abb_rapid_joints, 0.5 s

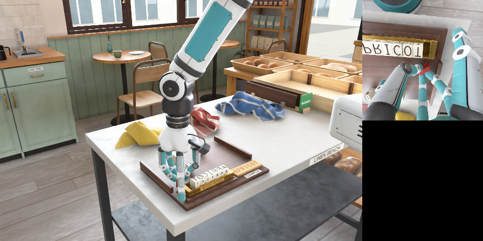R joints -50 52 95 0 34 -6, 421 427 41, 0 0 -100, 56 83 0, 10, tips 0 -12 147, 93 -31 143, 8 11 147, -7 11 147, -93 -30 143. Torso joints 794. Base. Camera -239 643 489, 87 -30 -39, -33 -94 -2
MoveAbsJ [-49.7,51.7,94.8,0.1,33.6,-6.4], vmax, fine, tool0;
g_MoveTo 9.9;
Set_thumb [0.0,-12.3,146.8];
Set_index [93.5,-30.6,143.3];
Set_middle [8.0,10.7,146.6];
Set_ring [-7.4,10.8,147.0];
Set_little [-93.4,-30.0,142.6];
Set_torso [794.2];
Set_base [0.0,0.0,0.0];

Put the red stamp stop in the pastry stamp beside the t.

MoveAbsJ [-49.8,51.9,94.7,0.1,33.3,-6.4], vmax, fine, tool0;
g_MoveTo 0.0;
Set_thumb [0.0,-9.2,144.7];
Set_index [93.9,-30.7,142.7];
Set_middle [6.9,7.8,145.6];
Set_ring [-7.4,7.8,146.0];
Set_little [-93.5,-30.1,142.5];
